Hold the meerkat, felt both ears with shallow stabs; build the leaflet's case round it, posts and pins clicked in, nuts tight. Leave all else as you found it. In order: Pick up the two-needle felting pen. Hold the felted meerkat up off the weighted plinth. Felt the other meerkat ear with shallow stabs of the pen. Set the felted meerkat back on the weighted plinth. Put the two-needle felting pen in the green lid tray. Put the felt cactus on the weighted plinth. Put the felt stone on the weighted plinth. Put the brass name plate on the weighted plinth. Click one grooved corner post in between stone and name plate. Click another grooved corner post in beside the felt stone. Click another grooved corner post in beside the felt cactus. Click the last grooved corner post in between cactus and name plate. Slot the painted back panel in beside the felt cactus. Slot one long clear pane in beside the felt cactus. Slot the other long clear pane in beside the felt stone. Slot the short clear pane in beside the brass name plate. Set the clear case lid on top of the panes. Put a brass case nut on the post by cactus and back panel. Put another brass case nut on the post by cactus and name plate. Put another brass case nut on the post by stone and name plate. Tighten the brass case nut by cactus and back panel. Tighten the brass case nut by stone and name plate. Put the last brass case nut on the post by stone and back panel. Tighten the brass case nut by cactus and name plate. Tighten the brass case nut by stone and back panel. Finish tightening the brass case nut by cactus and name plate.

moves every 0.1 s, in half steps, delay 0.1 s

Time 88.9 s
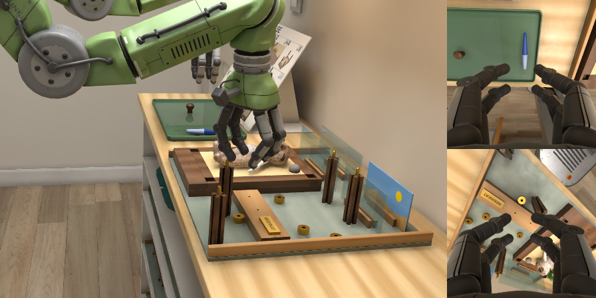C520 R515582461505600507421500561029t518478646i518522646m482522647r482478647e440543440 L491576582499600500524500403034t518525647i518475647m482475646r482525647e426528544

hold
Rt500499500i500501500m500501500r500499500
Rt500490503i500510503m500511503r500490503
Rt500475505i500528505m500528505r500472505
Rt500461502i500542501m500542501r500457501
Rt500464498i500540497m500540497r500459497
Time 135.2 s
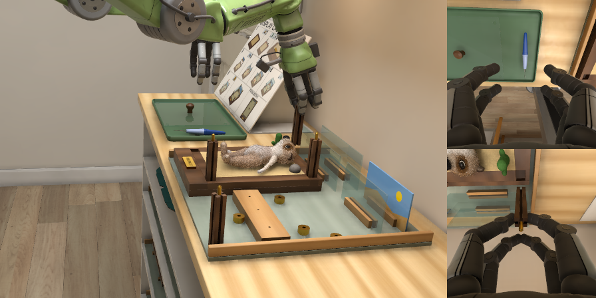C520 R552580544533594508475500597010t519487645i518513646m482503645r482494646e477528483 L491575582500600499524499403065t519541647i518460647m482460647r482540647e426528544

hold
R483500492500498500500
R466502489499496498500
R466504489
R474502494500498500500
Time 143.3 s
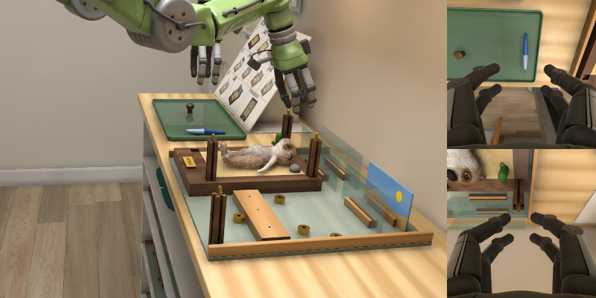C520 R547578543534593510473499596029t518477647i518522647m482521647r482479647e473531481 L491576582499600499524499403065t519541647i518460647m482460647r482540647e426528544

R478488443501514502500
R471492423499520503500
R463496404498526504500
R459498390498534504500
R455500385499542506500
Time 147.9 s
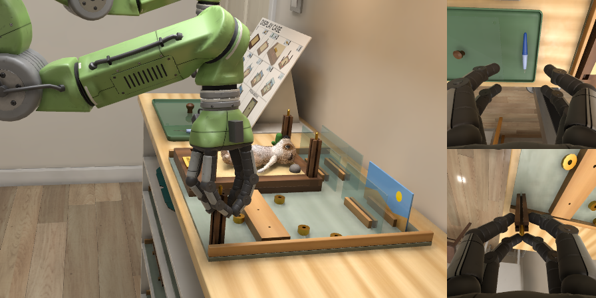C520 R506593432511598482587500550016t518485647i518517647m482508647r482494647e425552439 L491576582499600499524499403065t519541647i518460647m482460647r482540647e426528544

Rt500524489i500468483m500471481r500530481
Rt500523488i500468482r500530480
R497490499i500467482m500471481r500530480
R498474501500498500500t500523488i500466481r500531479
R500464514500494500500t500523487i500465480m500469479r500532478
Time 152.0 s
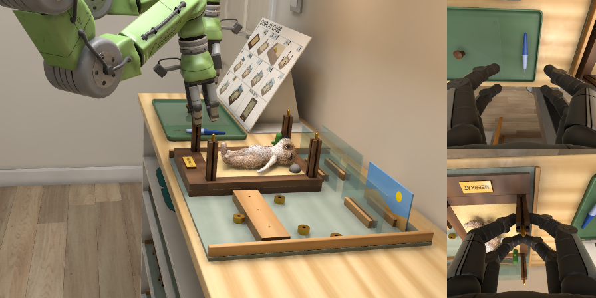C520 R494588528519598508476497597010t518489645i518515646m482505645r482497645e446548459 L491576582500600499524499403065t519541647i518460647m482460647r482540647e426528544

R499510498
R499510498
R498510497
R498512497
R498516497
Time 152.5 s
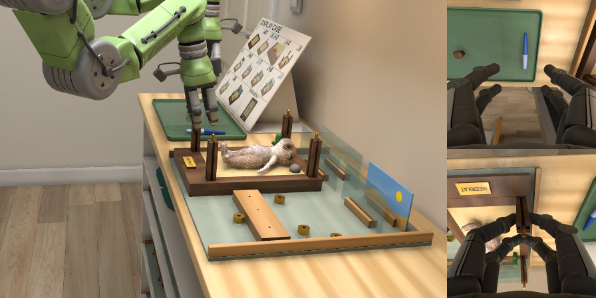C520 R494590529520598508476497597010t518489645i518515646m482505645r482497645e445548459 L491576582500600499524499403065t519541647i518460647m482460647r482540647e426528544

R498520494
R498522494t500532480i500451462
R499500498500500500500t500533477i500451463
hold
R499502498
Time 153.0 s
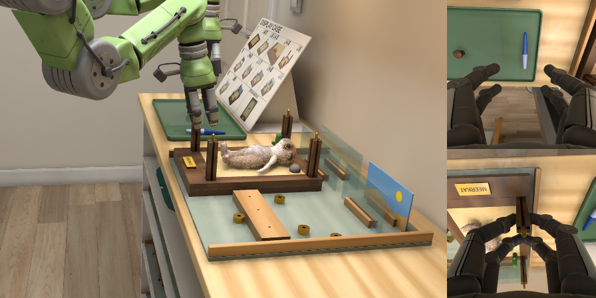C520 R494590529519598508476496597010t518489645i518515646m482505645r482497645e446548459 L491576582500600499524499403065t519541647i518460647m482460647r482540647e426528544

hold
hold
hold
R499500496499500498500t500530482i500457471m500461469r500540468
Rt500513494i500479491m500481490r500519489
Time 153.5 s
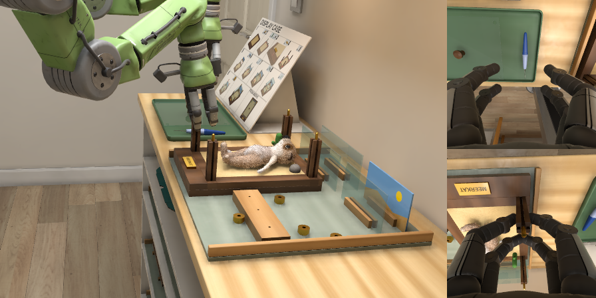C520 R494590529519598508476497597010t518489645i518515646m482505645r482497645e445549459 L491576582500600499524499403065t519541647i518460647m482460647r482540647e426528544

R498498497t500499500i500499500m500500501r500501500
R498494497t500499500i500501500m500501500r500499500
R498480497t500499500m500501500r500499500
R498464497t500499499i500501499m500501499r500499499
R498452497t500496499i500502499m500504499r500496499
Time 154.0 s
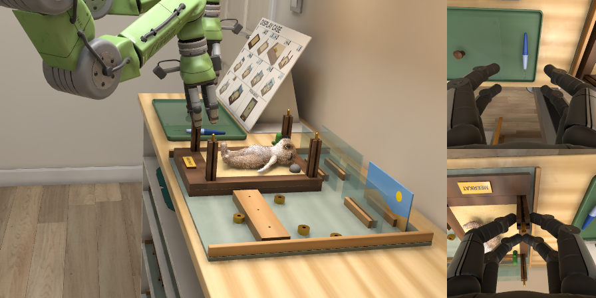C520 R494586528520598508476497597016t518486645i518519647m482508646r482494646e446548459 L491576582499600499524499403065t519541647i518460647m482460647r482540647e426528544

R499450496t500491501i500507500m500512500r500486500
R504460492500504500500i500506501m500512501r500486501
R511476485498506501500t500496501i500502500m500509501r500489501
R526492468499512503500i500499500
R540506449498518504500i500498500m500502500
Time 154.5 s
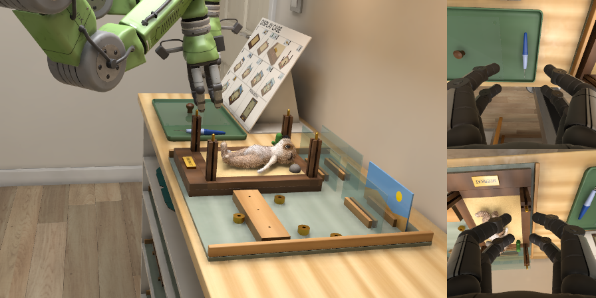C520 R496577526520598507479497598029t518478646i518524647m482520646r482480646e447545461 L491576582500600499524499403065t519541647i518460647m482460647r482540647e426528544

R555516431498528504500
R566524419499538506500m500501500
R571528413498546508500
R574528410498552508500
R574528413498552508500
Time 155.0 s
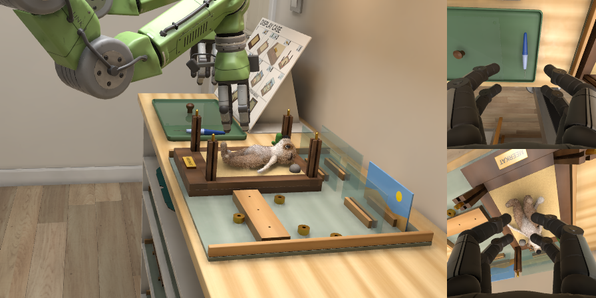C520 R513583506514599500513498599028t518478646i518522647m482522646r482478647e451547456 L491576582500600499524499403065t519541647i518460647m482460647r482540647e426528544

R573530412500550507500
R569528414500546507500
R564528420501540504500
R554526434499528503500
R539524451501518502500
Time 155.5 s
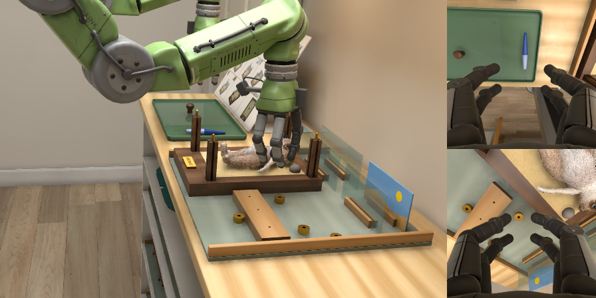C520 R533592483506600496553500585028t518478646i518522647m482522646r482478647e460546453 L491576582500600499524499403065t519541647i518460647m482460647r482540647e426528544

R522524473500510500500
R507526488500504500500
R501514497
R497504499
hold
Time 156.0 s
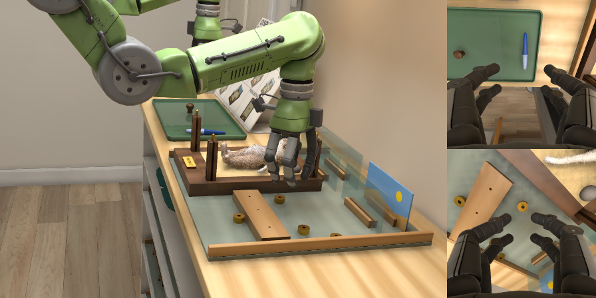C520 R537597478504600497559500581028t518478646i518522647m482522646r482478647e464547451 L491576582500600499524499403065t519541647i518460647m482460647r482540647e426528544

hold
R499516498
R500534500
R500542500
R499542503
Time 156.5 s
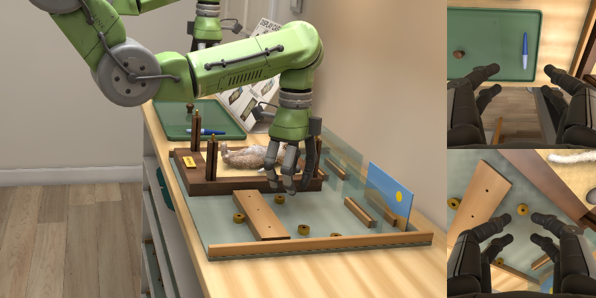C520 R537602478504600496559500581028t518478646i518522647m482522646r482478647e464547451 L491576582499600499524499403065t519541647i518460647m482460647r482540647e426528544

R498536501
R497526499
R499514498
hold
hold
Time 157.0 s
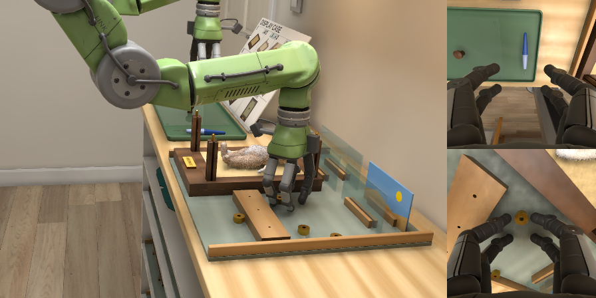C520 R537610479504600497559500581027t518478646i518521646m482522646r482478647e463548451 L491576582500600499524499403065t519541647i518460647m482460647r482540647e426528544

hold
Rt500502500i500498500m500498500r500503500
Rt500504500i500496500m500495500r500505500
hold
R496500498t500504500i500496500m500495500r500505500
Rt500504500i500495500m500495500r500504500
Rt500504500i500495500
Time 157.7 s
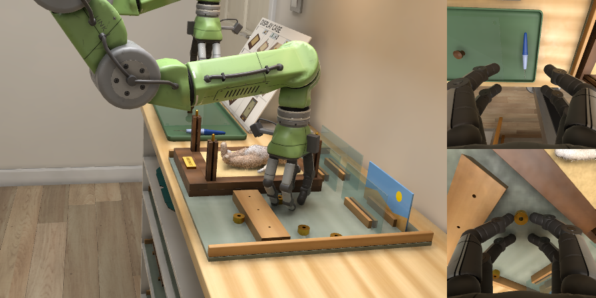C520 R537610479504600497559500581021t518482646i518520647m482517646r482483647e463548451 L491576582499600499524499403065t519541647i518460647m482460647r482540647e426528544

Ri500495500m500498500
Ri500495499m500497499r500503499
Rt500505498i500490496m500492497r500509497
Rt500509496i500484493m500487494r500514494
Rm500489495
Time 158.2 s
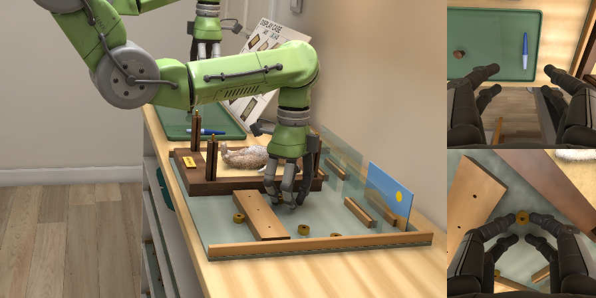C520 R537610479504600497559500581017t518485646i518518647m482511645r482489645e463548451 L491576582499600499524499403065t519541647i518460647m482460647r482540647e426528544

R499500498t500510497i500485495m500492497r500508497
R499496498t500510496
R499482498
R501466497t500507497i500488496m500495498r500505498
R505464489m500496498r500504498
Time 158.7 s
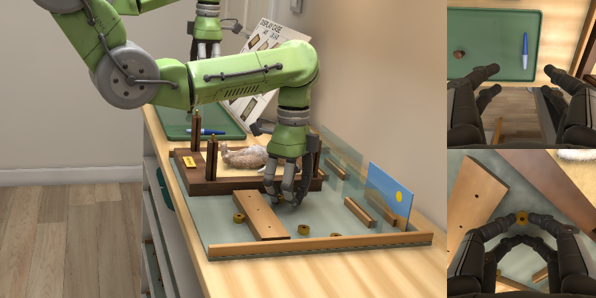C520 R537608478504600497559500581014t518486646i518517646m482506644r482494644e463548451 L491576582499600499524499403065t519541647i518460647m482460647r482540647e426528544

R508470480
R515484468
R519500460
R516516467
R509528482t500508497i500487496m500494498r500505498
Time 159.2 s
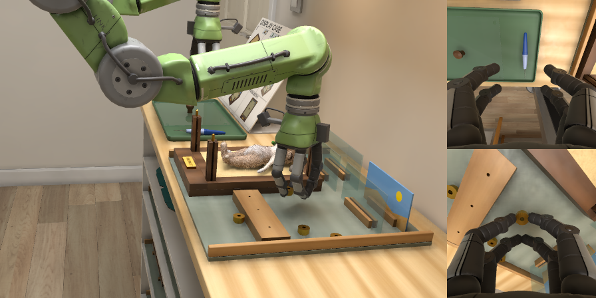C520 R541603472504600497559500581015t518486646i518517646m482506644r482494644e465547449 L491576582500600499524499403065t519541647i518460647m482460647r482540647e426528544

R503530493
R499526498
R497514499
Rt500507497i500489496m500496498r500504498
Ri500490496m500497498
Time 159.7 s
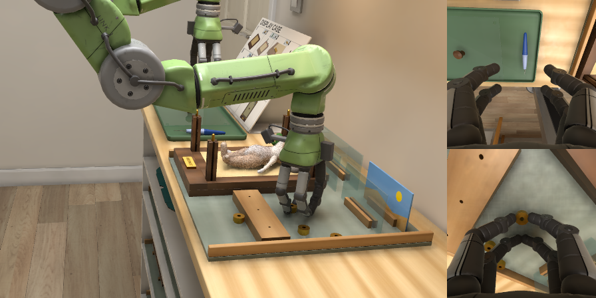C520 R542610470504600497559500581015t518486646i518516647m482506644r482494644e466547449 L491576582500600499524499403065t519541647i518460647m482460647r482540647e426528544

R499500498t500506498i500491497m500498499r500503499
Rt500505498i500493498r500502499 L501500497t500497500i500503500m500503500r500497500
Rt500502500i500498500m500499500r500501500 L513498487500494500500t500492500i500508500m500508500r500492500
R499498498t500499500i500501500m500499500r500499500 L527496472500484500500t500488500i500512500m500512500r500488500
Ri500501500m500501500r500499500 L544496455500470500500t500488500i500512500m500512500r500488500
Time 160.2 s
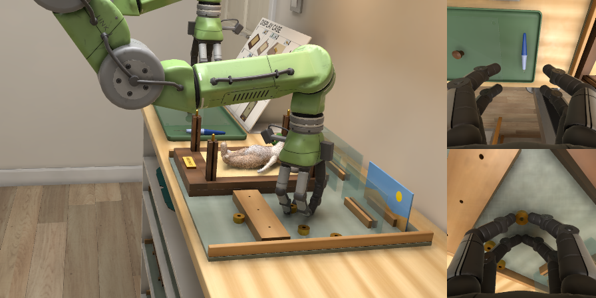C520 R542610470504600497559500581016t518485647i518517647m482507644r482493644e466547449 L492576581499600499526499403058t519537647i518463647m482462647r482537647e427528544

R499494498t500498500i500502500m500502500r500498500 L560498442500456500500t500488500i500512500m500512500r500488500
R499480498t500498500i500502500m500503500r500497500 L570496433500444500500t500487500i500512500m500513500r500488500
R497464499502502499500t500495500i500505500m500508501r500492501 L574494428502434499500t500497499i500504499m500504499r500497499
R497452499502504496500i500504500m500511502r500489502 L572494429501428497500t500490496i500515495m500514495r500486495
R498442497506508491500i500502500m500510502r500490502 L570494433499426498500t500497500i500504500m500504500r500496500
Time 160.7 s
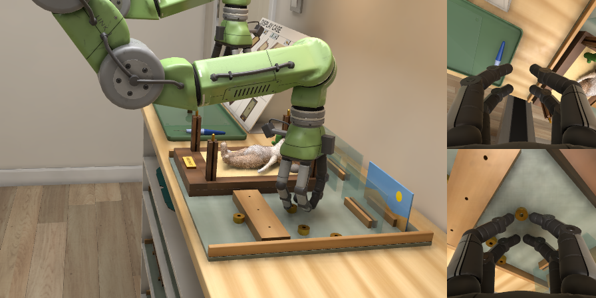C520 R542606470505600497559500581023t518481647i518520647m482511645r482489645e465547449 L510575565499600500565501424023t519519647i518480647m482480647r482521647e438530543

R494428495514518481500m500507501 L567494435499426498500i500502501
R492414488521530471500t500499500 L569494434501426497500t500501501i500500501m500500501r500500501
R490412485524534464500m500502500r500498500 L571494430501426497500t500490496i500516494m500515494r500485494
R490420485521532464500 L574494428499428498500t500498499i500503499m500503499r500497499
R492436488514524474500m500501500 L572494431499440498500t500494498i500508497m500509497r500491497
